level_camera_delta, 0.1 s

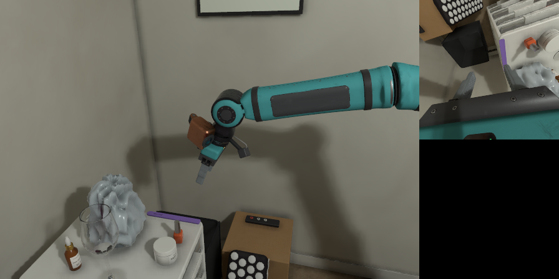R -35 490 801, -34 93 12, -33 0 -94, 64. Camera 632, -2 43 90, 100 4 0

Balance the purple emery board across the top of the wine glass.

R464535474501497502500
